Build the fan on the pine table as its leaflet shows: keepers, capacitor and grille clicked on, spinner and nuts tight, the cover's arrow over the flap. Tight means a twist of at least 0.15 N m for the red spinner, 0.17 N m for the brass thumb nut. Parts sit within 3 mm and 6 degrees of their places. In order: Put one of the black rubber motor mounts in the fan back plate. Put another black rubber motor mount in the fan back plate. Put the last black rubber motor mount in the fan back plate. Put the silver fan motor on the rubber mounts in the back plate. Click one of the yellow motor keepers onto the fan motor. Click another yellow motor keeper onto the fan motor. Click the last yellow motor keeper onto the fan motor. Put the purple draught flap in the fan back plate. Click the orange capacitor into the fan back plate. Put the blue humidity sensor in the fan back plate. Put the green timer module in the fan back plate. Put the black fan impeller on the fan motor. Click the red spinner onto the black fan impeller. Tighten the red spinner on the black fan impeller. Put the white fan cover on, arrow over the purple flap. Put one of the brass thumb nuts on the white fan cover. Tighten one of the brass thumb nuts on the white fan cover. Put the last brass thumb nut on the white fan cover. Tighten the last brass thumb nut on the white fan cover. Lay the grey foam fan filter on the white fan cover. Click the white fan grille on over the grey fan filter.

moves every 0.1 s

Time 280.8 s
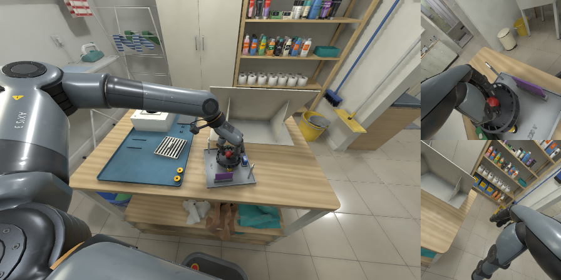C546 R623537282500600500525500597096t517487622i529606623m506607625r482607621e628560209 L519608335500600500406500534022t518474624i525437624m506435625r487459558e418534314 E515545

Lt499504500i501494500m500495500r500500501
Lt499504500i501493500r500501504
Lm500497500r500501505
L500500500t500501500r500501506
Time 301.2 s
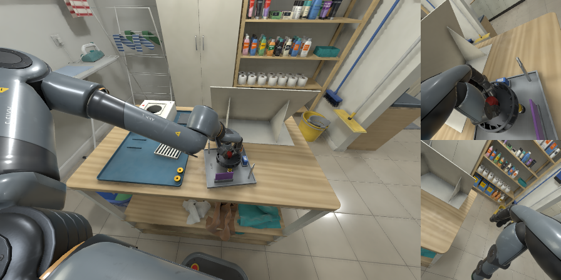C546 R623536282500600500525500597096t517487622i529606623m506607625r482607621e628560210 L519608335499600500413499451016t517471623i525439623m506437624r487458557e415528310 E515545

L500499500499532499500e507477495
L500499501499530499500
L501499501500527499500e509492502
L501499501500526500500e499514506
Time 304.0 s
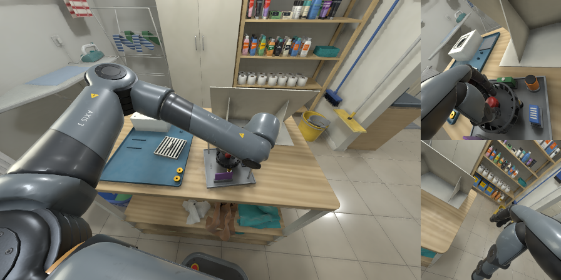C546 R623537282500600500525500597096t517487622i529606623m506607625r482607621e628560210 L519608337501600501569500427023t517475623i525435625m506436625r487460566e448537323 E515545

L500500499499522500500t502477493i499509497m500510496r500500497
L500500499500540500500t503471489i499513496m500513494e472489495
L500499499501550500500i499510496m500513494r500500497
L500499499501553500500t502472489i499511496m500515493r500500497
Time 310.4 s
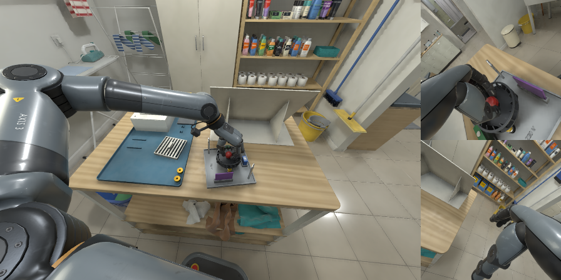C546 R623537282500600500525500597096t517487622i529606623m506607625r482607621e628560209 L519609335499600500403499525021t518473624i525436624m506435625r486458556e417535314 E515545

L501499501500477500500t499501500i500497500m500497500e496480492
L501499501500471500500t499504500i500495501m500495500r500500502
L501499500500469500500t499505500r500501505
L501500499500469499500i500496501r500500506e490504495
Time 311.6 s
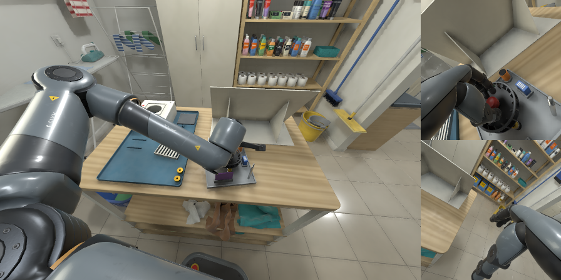C546 R623537282500600500525500597096t517487622i529606623m506607625r482607621e628560210 L520608336501600499487500401031t517477624i526430625m506430625r487460566e427537319 E515545

L500500501500447501500t500494500i499506500m500505500e548506514
L499501501500448501500e548503509
L499500500499455501500t500495500i499506500m500505500e540494504
L499500499499467502500t500498499i500501499m500501499e533483499
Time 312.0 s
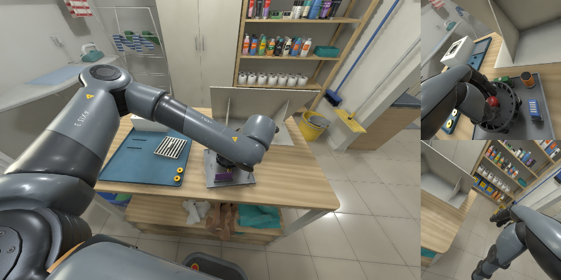C546 R623537282500600500525500597096t517487622i529606623m506607625r482607621e628560210 L519609336501600500563500422022t516473624i525436625m506435625r487460567e445538323 E515545

L499500500499480502500t501491497i500504498m500503498r500500499e521484498
Lt502483495i499507498m500506497r500500497
Lt503477493i499510497m500509497
L499499500500500500500t502481494i499509497r500500497
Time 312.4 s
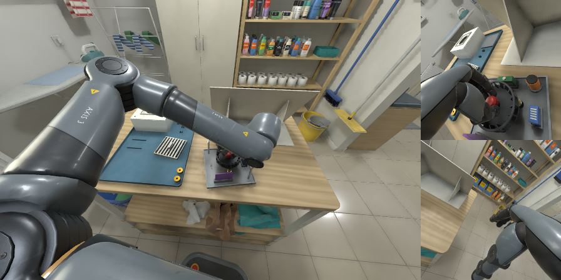C546 R623537282500600500525500597096t517487622i529606623m506607625r482607621e628560210 L519609336500600500572500430017t516471623i525438624m506436624r487459564e450534322 E515545

Lt503479493i499509497m500509497r500500497
Lt503477492i499510497m500510496
Lr500500497
L500500500500505500500r500500497
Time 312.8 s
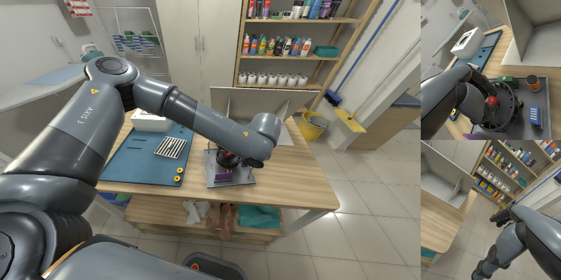C546 R623537282500600500525500597096t517487622i529606623m506607625r482607621e628560210 L519609336500600500572500430017t516470623i525438624m506436624r487459561e450534322 E515545

L500500501500513500500t503478492
L500499500500526499500t503479493i499509497m500509496r500499497
L500499500500541499500e469491495
L500499500500550500500t502480493
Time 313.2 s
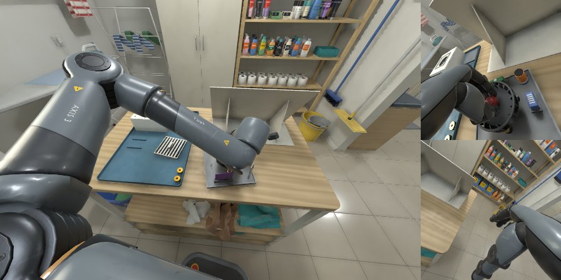C546 R623537282500600500525500597096t517487622i529606623m506607625r482607621e628560210 L519609336500600500540500408017t517470623i525438624m506436623r487459557e443532322 E515545

L500499500501552500500t502481493i499508497m500508497r500499499e454495490
L500499500501553499500t502481494m500507497
L500499500500553499500t502481494i499507498r500499499e453497482
L500499500500553499500
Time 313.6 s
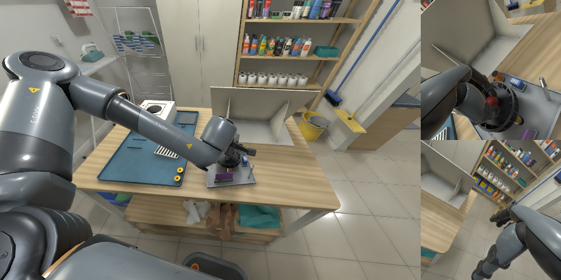C546 R623537282500600500525500597096t517487622i529606623m506607625r482607621e628560210 L520609335499600500463499407017t517471623i525438624m506436623r486458556e424530316 E515545

L500499499500553499500t502480493i499508497m500508497
L500499500500547499500e482488486
L501499500500539499500e497479491
L501499499500533499500t502479493i499509497
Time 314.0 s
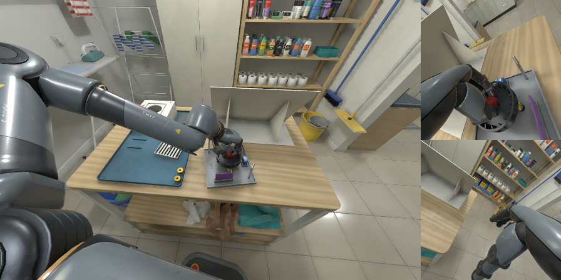C546 R623537282500600500525500597096t517487622i529606623m506607625r482607621e628560210 L519609335499600500409499459017t517470623i525438624m506436624r486457556e415525310 E515545

L501499500500530499500t502478492i499510497m500509496
L501499501500528500500m500510496
L501499501500526500500e505504505
L501499500500525500500e495526509
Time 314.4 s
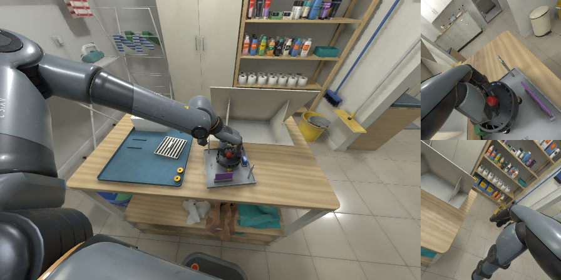C546 R623537282500600500525500597096t517487622i529606623m506607625r482607621e628560210 L519609335499600501400500498017t517470623i525438624m506437623r486457556e418521310 E515545

L500499500499525500500t501483495i499507498m500507498e495532510
L500499501499525500500t500494498i500502499m500502499
L501498500499522499500t500501500i500499500m500499500
L502498499499506499500t500501500i500499500
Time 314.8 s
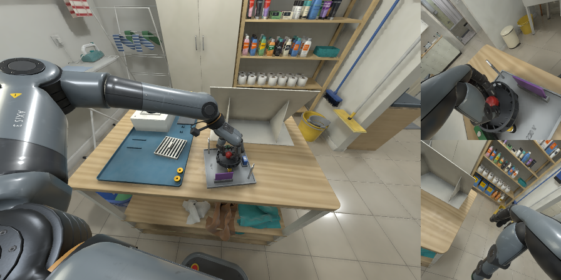C546 R623537282500600500525500597096t517487622i529606623m506607625r482607621e628560209 L519609335500600500405500530020t517472623i525437624m506436624r486457556e418532314 E515545

L501499499500489500500t500501500i500499500m500498500
L501499500500479501500t500501500i500498500m500497500
L501499500500474500500t500503500i500496500m500496500e501475491
L502500500500472500500m500498500
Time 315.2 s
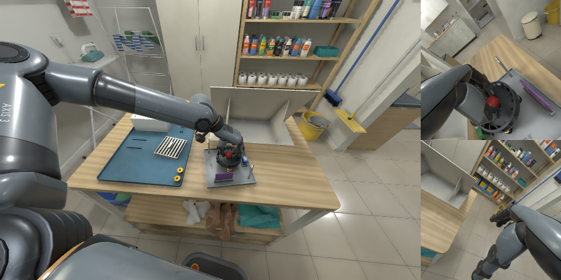C546 R623537282500600500525500597096t517487622i529606623m506607625r482607621e628560210 L519609335500600500400500503024t517474623i525435624m506433624r486457556e417526311 E515545

L501499499500472500500m500499500e497491494
L500500499499471500500e486514498
L499501500500470499500e485529502
L500500501501468499500i500499500m500499500r500501503e488533504
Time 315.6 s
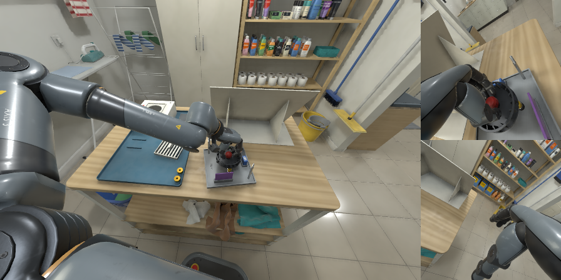C546 R623537282500600500525500597096t517487622i529606623m506607625r482607621e628560210 L519609335499600500411499455028t517476623i525432624m506432624r486457556e413529310 E515545

L501499502500461500500i500498500m500498500r500502506
L501500502500453500500r500502508
L502500501501448500500
L501500501500447500500i500499501m500499501r500500505
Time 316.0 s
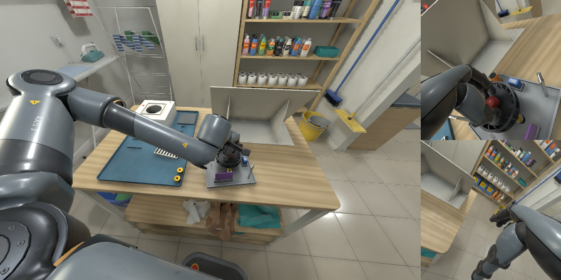C546 R623536282500600500525500597096t517487622i529606623m506607625r482607621e628560210 L520608335500600500462500408030t517476623i526430624m506430624r487460564e418538315 E515545

L500500502500447500500r500500503
L500500502500447501500t500499500m500500501e551498516
L500501501500448501500t500496500i499506500m500505500
L500501500500449502500e546499509
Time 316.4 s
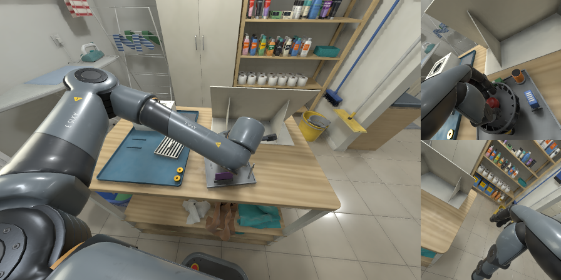C546 R623536282500600500525500597096t517487622i529606623m506607625r482607621e628559210 L519608336501600500539500408027t517475623i525432625m506432625r487460566e437539322 E515545

L499501499499457502500t500501501i499507500m500506500e541488503
L499500500499470501500t500499500i500502500m500501500e530479498
L500500500500489501500t501491498i500504498m500504498r500500499
L500499500500508501500t502477493i499511496m500510496r500500497
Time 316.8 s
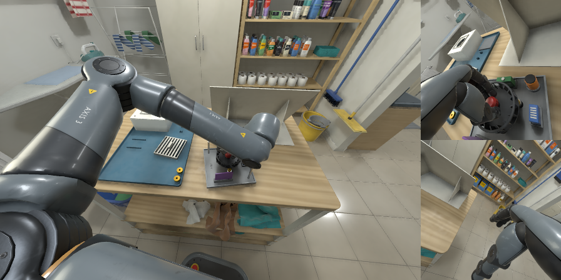C546 R623536282500600500525500597096t517487622i529606623m506607625r482607621e628559210 L519608337500600500568500427021t517474623i525437625m506435624r487460566e449534322 E515545

L500499499500528500500t503469489i499515495m500514494e481493498
L500499499500544500500i499514495m500514494r500500497
L500499499500552500500r500500497
L499499499500553500500t502475491i499511496m500512495
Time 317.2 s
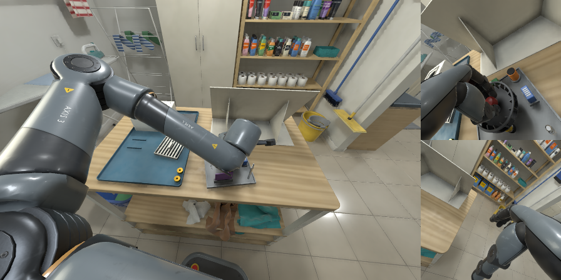C546 R623537282500600500525500597096t517487622i529606623m506607625r482607621e628560210 L520609336500600500518500402015t518470623i525440624m506437624r487459563e437532321 E515545

L499499499500553499500t501478492i499509497m500511496r500500497
L499499499500553499500t501481494i499508498m500509497r500500497
L499499499501554499500t501484495i500506498m500508497e459496480
L499499500501553499500t500486496i500506498m500507497r500499497
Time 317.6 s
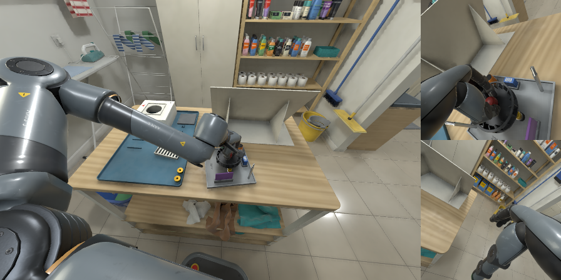C546 R623537282500600500525500597096t517487622i529606623m506607625r482607621e628560210 L520609335499600500442499419016t518470623i525440624m506437624r487459559e418532314 E515545

L499499500500547499500t500489497i500505499m500506498
L499499501500539499500t499490497i500505499
L499499500500534500500r500499499e505478495
L500499501500532500500m500505498
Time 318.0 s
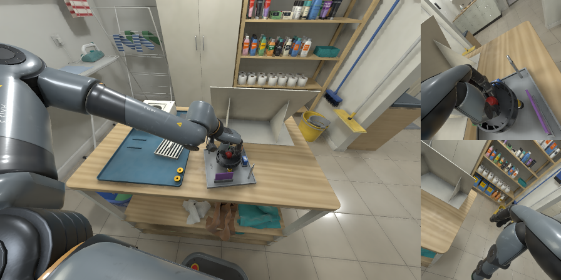C546 R623537282500600500525500597096t517487622i529606623m506607625r482607621e628560210 L519609335499600500404499473016t518471623i525439625m506437624r487458557e415526310 E515545

L500499502500530499500i500505498r500499499e509491502
L500499501500528499500e502513506
L500499501500528500500t498491498i500504499e498528509
L499499501500527500500t499496499i500501500m500502499
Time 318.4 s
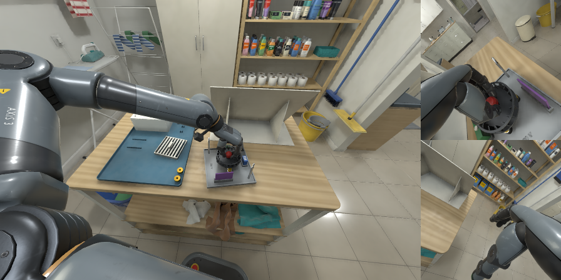C546 R623536282500600500525500597096t517487622i529606623m506607625r482607621e628560210 L519609335500600500400500510016t520471623i525439624m506437624r486457556e416529312 E515545

L500499501500525500500t499500500i500499500m500499500
L501499500500517500500t498502500i500499500m500499500
Lt497503500i500499500m500498500
Lt497503500i500497500m500498500
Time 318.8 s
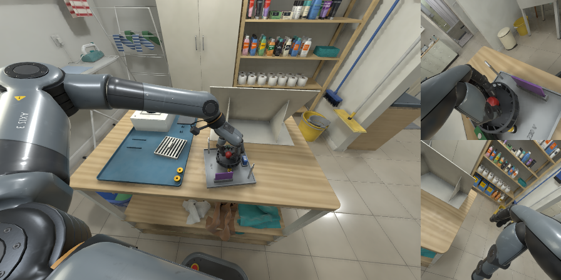C546 R623536282500600500525500597096t517487622i529606623m506607625r482607621e628560210 L519609335500600501406500533021t520474623i525437625m506435624r486457556e418534314 E515545

Lt499504500i500495500m500496500r500501501
Lt498505500i501493500m500495500r500501505
L500500500t498503500
Lt498500500r500501505
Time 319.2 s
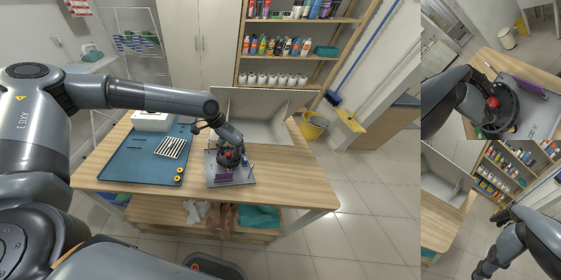C546 R623536282500600500525500597096t517487622i529606623m506607625r482607621e628560210 L519609335500600500406500534031t518478623i526431625m506430624r487458560e418534314 E515545

L500499500500495500500t499499500r500501505
L500499500500487500500i500499500r500501505
L500500499500480500500
L501500500500474500500r500500502e496477491
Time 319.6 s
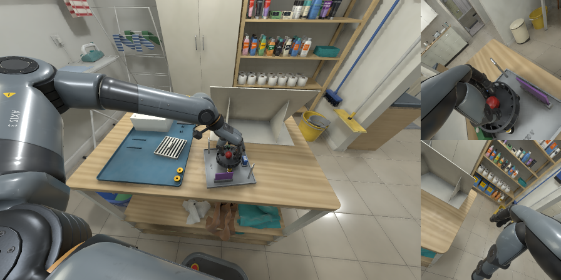C546 R623536282500600500525500597096t517487622i529606623m506607625r482607621e628560210 L519609335499600500401499511031t517477623i526429625m506430624r487460566e416531312 E515545

L501499500500472500500r500500501
L501499500500472499500r500500501e499480492
L501500499500472499500
L501500499500472500500
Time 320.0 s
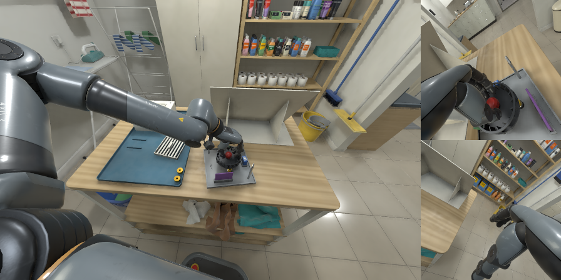C546 R623537282500600500525500597096t517487622i529606623m506607625r482607621e628560210 L519609335499600500405499469031t517477623i526429625m506430624r487460567e415524310 E515545

L500501501500470500500
L500500502500462499500
L500499501500455499500e509512509
L501499501500453500500
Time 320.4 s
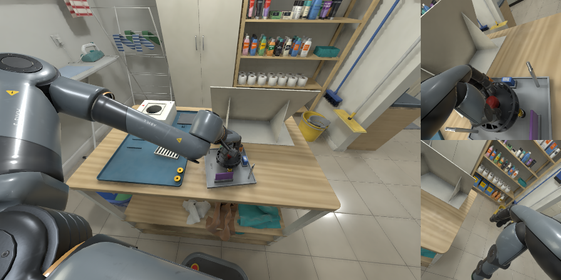C546 R623537282500600500525500597096t517487622i529606623m506607625r482607621e628560210 L519609335500600499432499427031t517477623i526429625m506430624r487460567e416530312 E515545

L502499502501452500500
L501500501500452500500e539502517
L500501501500452501500
L500500502500452501500
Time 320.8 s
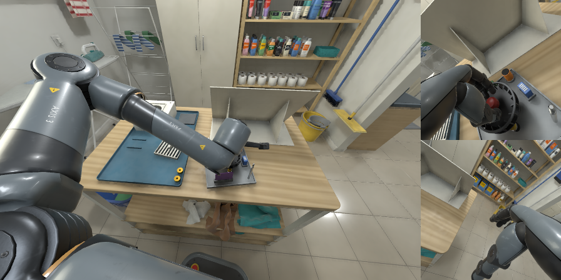C546 R623537282500600500525500597096t517487622i529606623m506607625r482607621e628560210 L519609336501600500506500400031t517477623i526429625m506430624r487460567e431532319 E515545

L500500501499453501500t500497500i500503500m500503500e543504510
L499501500499453501500t500495500i500505500m500504500
L499501500499455502500m500504500e537502504
L499501499499464502500t500501500i500505500m500504500e531493500
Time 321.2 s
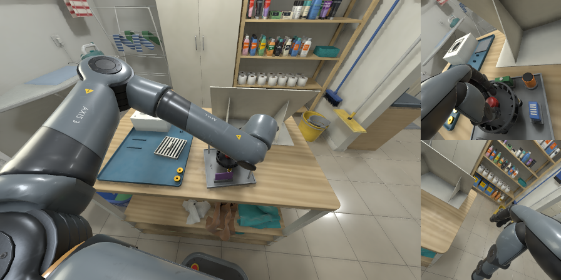C546 R623537282500600500525500597096t517487622i529606623m506607625r482607621e628560210 L519609337501600500567500426024t516474624i525434625m506434624r487460567e447534322 E515545

L500500499500476501500i500504500m500504500e523486497
Lt501492498i500503499m500502499r500500499e513485496
Lt502480495i499508497m500507497r500500497
Lt503470490i499512496m500512495e502494498
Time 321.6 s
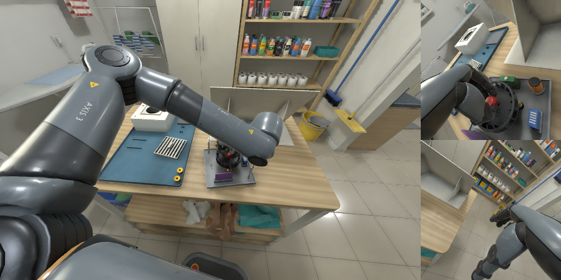C546 R623537282500600500525500597096t517487622i529606623m506607625r482607621e628560210 L519609336500600501577500437018t517471623i525438624m506436624r487460566e454529321 E515545

Lt502476492i499510497r500500497
Lt502477492i499510497m500513495r500500497
Lt502475490i499511496m500514494r500500497
Lt502477492m500513495r500500497
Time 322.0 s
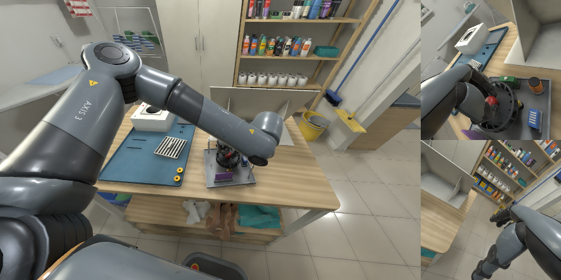C546 R623537282500600500525500597096t517487622i529606623m506607625r482607621e628560210 L519609336500600500577500437015t518470623i525439624m506436624r487460561e454528321 E515545

Lt501479492i499509497m500511495r500500497
L499499500500505500500t501480493i499508497
L499499500500511500500t501482494i499507498m500510496r500499497
L499499500500525500500t500483495i500506498m500509497
